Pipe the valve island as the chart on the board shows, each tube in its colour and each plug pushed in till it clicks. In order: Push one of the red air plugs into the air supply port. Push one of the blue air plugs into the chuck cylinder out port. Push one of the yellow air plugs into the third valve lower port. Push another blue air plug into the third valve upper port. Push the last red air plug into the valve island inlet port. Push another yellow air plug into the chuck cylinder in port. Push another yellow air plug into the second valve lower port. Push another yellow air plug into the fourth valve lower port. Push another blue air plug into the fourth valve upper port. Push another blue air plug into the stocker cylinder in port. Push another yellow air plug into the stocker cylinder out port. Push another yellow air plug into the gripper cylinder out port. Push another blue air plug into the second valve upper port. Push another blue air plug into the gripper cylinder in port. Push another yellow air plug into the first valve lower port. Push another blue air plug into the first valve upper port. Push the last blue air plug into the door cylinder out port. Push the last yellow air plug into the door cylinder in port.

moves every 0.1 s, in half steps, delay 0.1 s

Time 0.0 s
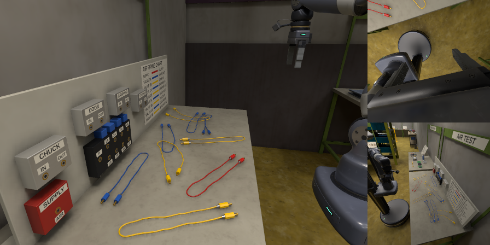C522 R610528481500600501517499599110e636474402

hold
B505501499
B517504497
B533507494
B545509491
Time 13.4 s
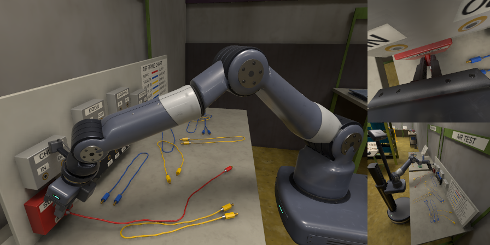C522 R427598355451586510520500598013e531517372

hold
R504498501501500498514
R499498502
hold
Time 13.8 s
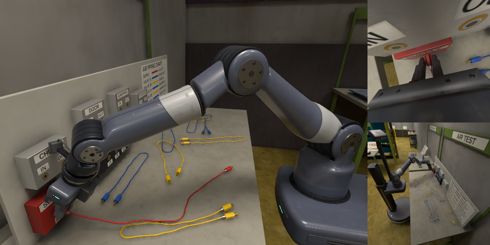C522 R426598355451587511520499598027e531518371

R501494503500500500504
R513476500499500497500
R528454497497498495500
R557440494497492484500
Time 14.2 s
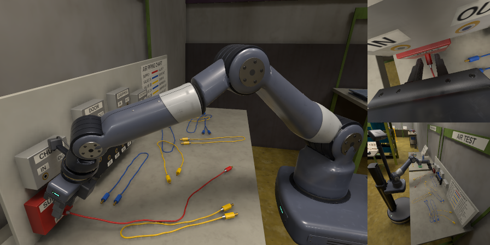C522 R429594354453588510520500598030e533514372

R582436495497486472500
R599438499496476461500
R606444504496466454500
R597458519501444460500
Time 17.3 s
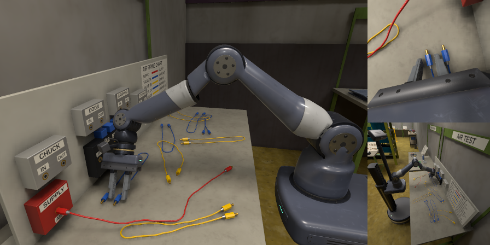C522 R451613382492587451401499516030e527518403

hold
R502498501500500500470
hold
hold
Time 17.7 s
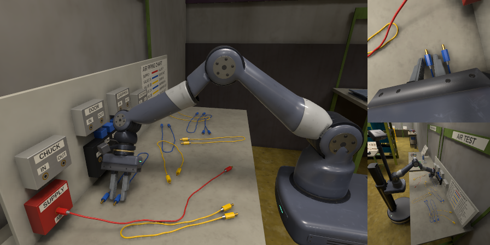C522 R451613382492587451401499516015e527518403

hold
R502494501
R502476501
R502454501
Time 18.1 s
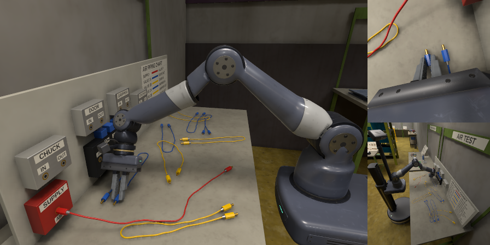C522 R451610382492587451401499516013e528517403

R502444501
R502452501
R502472501
R502488501
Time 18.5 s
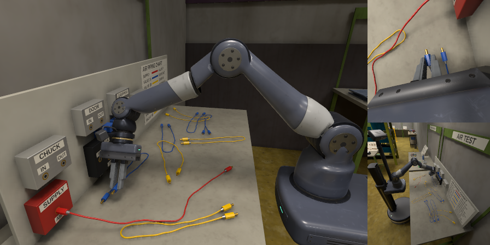C522 R451602382492587451401499516013e531513402

hold
hold
R501482496513508498500
R499462491530520493500
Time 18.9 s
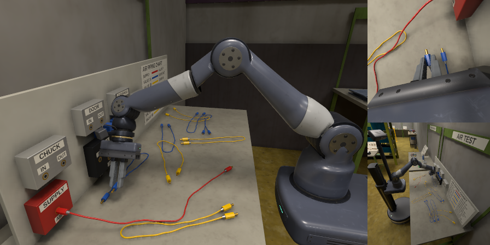C522 R451601382491588454402500518013e531512401

R496440482540538488500
R494426475540554486500
R492420468532566485500
R490420465521576488500
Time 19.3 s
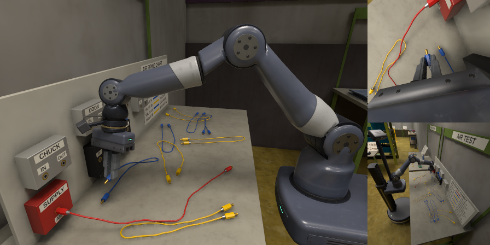C522 R449584375489598486419500559013e536505391

R491424463511580491500
R491428463504580495500
R491434463500580500500
R493440464497580508500
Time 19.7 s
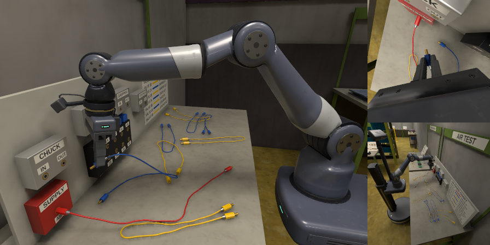C522 R447569367485599496466499594013e538505384

R493452464496578518500
R491470470497572528500
R482506479501558542500
R474534489503540549500
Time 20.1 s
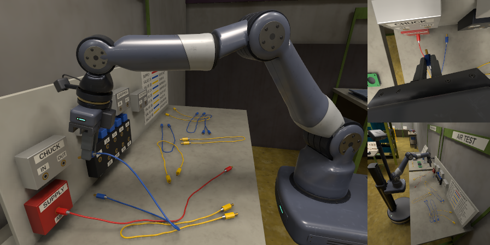C522 R444565362466594505511498599013e544499379

R469540498503520537500
R467530504503506518500
R479518506
R494506504499500502500
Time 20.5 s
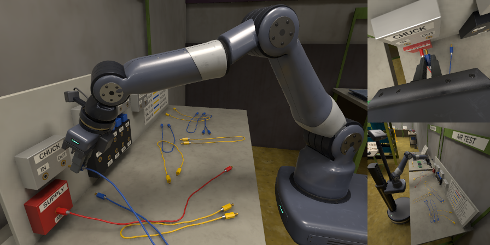C522 R437572361451587511520499598013e544500377

hold
hold
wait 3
R503496503
hold
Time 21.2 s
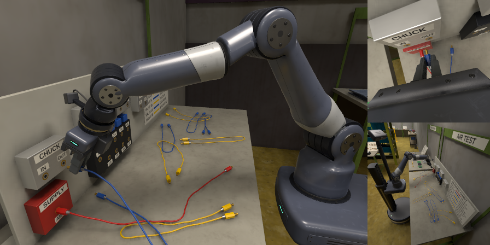C522 R437572362451587510520499598013e544499377

hold
hold
R496498511
R491498520
R489498522
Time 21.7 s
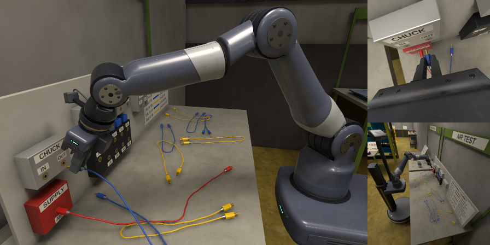C522 R437572363451587510520499598013e544500378

R489498515
R488498511
R487498506
R488498504
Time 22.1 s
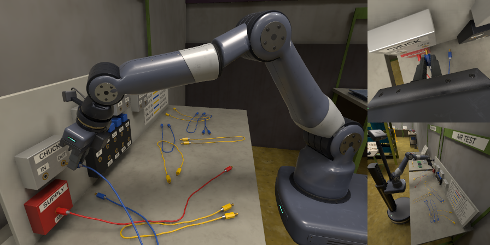C522 R433572366451587510520499598013e541502379

R488498504
hold
hold
hold
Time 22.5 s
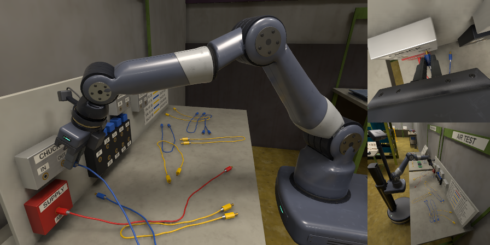C522 R432572366451587510520499598013e540503379

R492498504
R485498506
R484498505
R483498507
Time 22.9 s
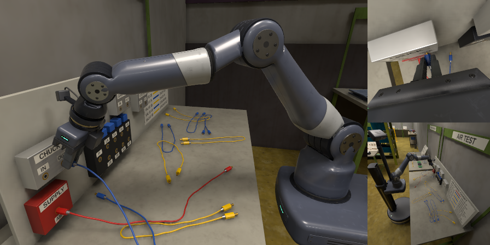C522 R430572366452587510520499598013e538505379

R485498506
R492498504
R499498502
R508498501
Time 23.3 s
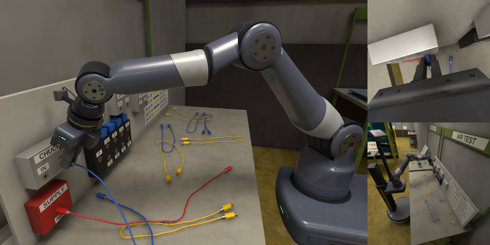C522 R429572366452587510520499598013e538505379

hold
hold
hold
R506498502501502498514
R503498503
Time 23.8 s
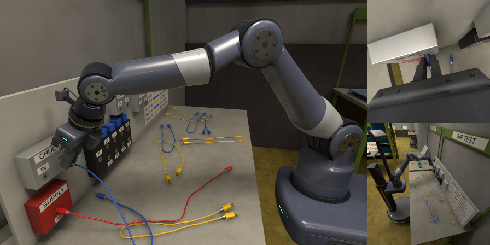C522 R430572367451587511520499598014e539504379

R501498503
R502494501500500500507
R513476500499498497500
R524454504497492491500
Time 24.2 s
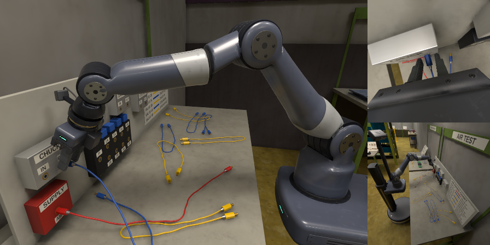C522 R430571367452587511520499598030e539504379

R537442516497478470500
R548446528497460453500
R563476544499438453500
R575508559502422467500
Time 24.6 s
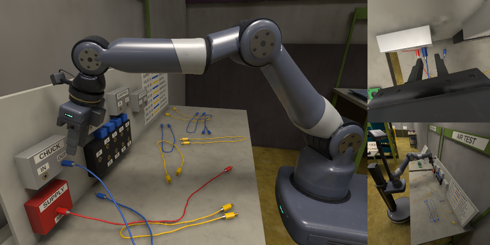C522 R438561370472596501498498600030e538505384

R582530565504414480500
R584540566503412491500
R584548564501412496500
R584552564501412498500
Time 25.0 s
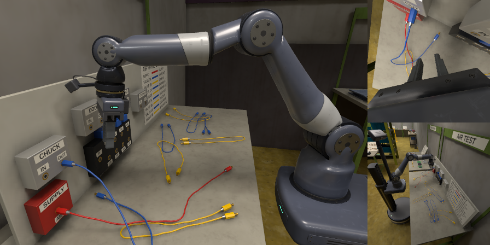C522 R457570386489599491432499573030e546495393

R584556566498412499500
R584556566495412503500
R584560566486410504500
R579564560478414503500
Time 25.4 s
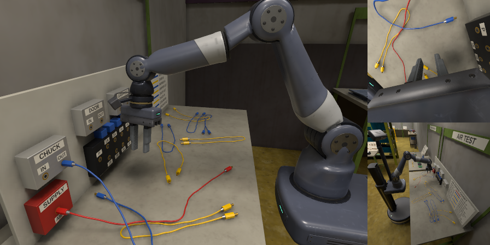C522 R473581398495598483403499524030e553491401

R565572551462430500500
R554578539451444494500
R532568525460466495500
R515550511478484497500
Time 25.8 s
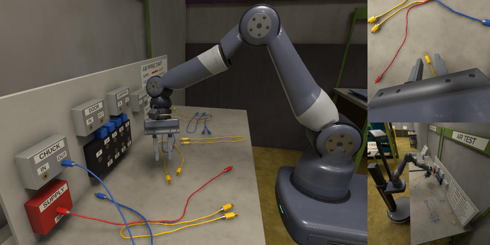C522 R486597408510590457403500477030e545499413

R508528503
hold
hold
hold
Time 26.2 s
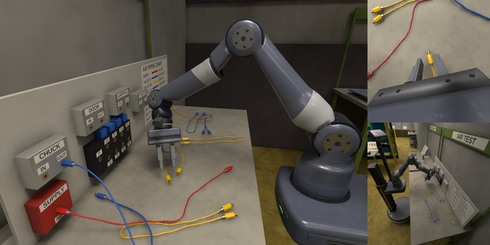C522 R486602408513587452404499473030e543502415

R502498501500498500500
R502500501
R503514499500500500500
R503528497
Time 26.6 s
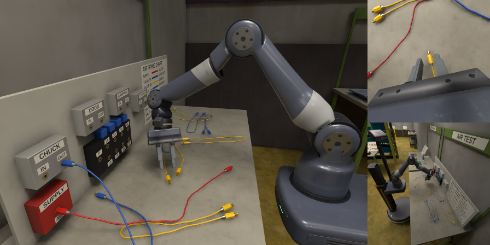C522 R487604408513587452404499472030e542502415

R503536497
R503536499
R503530499
R503524499
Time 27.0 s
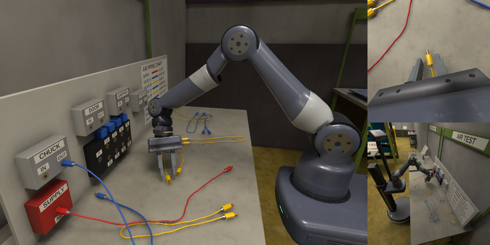C522 R487612408513587452404499472030e539506416

R503512499
hold
hold
R502498501500500500470
hold
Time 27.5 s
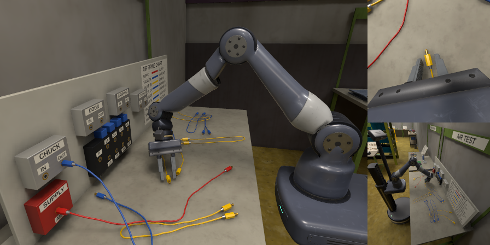C522 R487613408513587452404500472025e539507416

hold
hold
hold
hold
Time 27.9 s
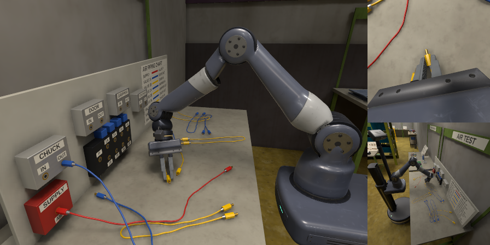C522 R487613408513587452404500472013e539507416

R502496501
R502476501
R502454501
R502444501
R502452501
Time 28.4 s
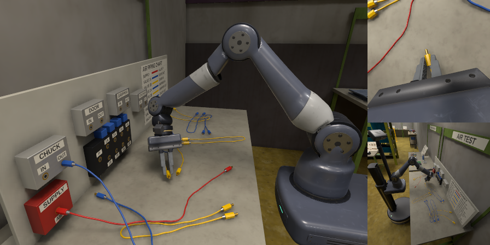C522 R487604408513587452404499472013e542503415

R502470501
hold
hold
hold
hold
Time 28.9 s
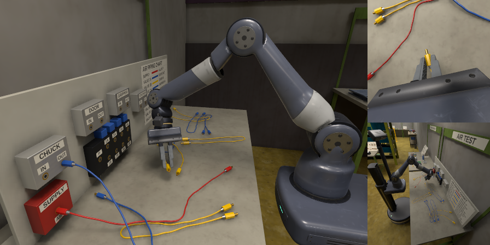C522 R487602408514587452404500472013e543501415

hold
R501500498
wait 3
R496484505513512504500
R487468513530528506500
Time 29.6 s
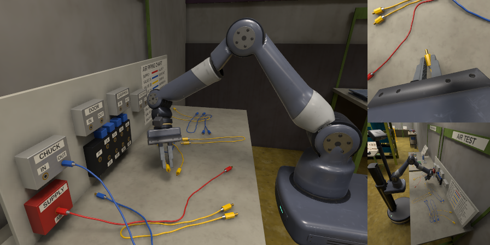C522 R486602408513587453404500473013e545500414

R477454520540548505500
R465450529542564501500
R459448535535578497500
R456454536523582495500
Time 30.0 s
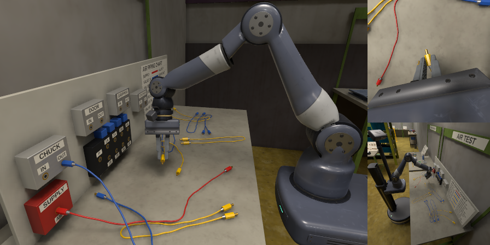C522 R479591414496598480402500521013e552492407

R456460536512586496500
R456464536505588497500
R456468538503590499500
R456470538499588502500
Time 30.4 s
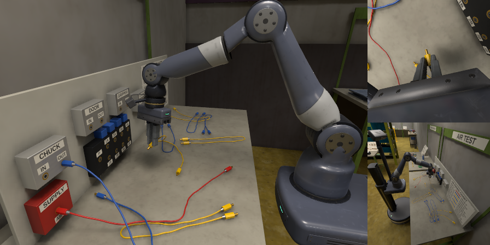C522 R469583421489599491434499576013e551493408

R456474538497588508500
R458480537496586513500
R459494535496580526500
R465514530498570539500
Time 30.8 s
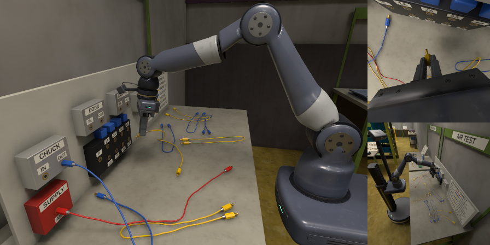C522 R461579428478598498485499599013e550494409

R471544524501552542500
R476568515504534539500
R480572508504518525500
R488558504503506511500
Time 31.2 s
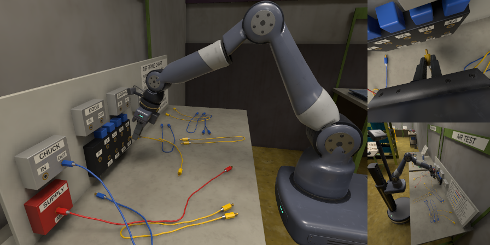C522 R453591433452587511521499598013e549494409

R495532503
R502510501
hold
hold
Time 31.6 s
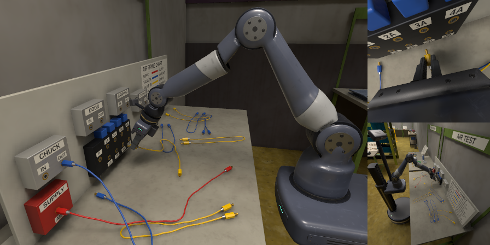C522 R452596433451586511521499598013e547496409

R495500509
R488502517
R486502518
R485500514
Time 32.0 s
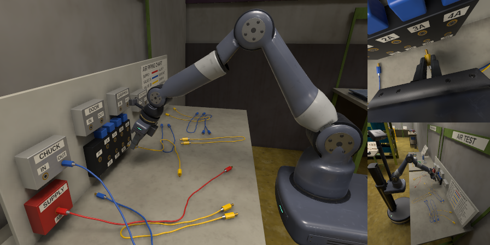C522 R450596436451586511521499598013e546498411

R487498508
R488500504
R487498502
R487498502
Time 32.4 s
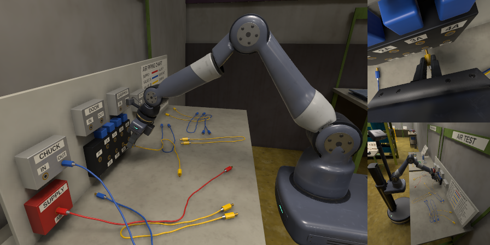C522 R447596437451586511521499598013e544500412

R493498502
hold
hold
R493500502
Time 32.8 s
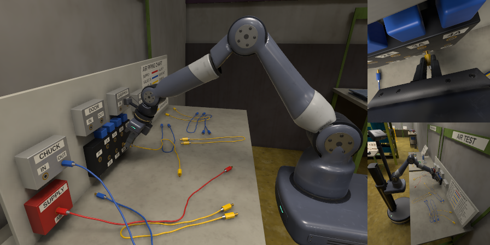C522 R446596437451586511521499598013e543501412

R486500504
R482500504
R482500504
R484500503
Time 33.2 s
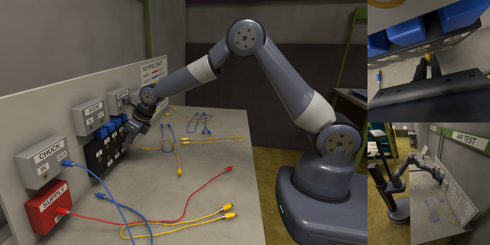C522 R444596438452587511521499598013e541502412

R491500501
R499500502
R506500500
R509500499
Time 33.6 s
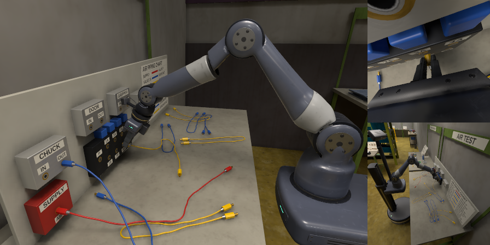C522 R444596438451586511521499598013e542502412

hold
hold
R504500499499500497515
R502500501499500497513
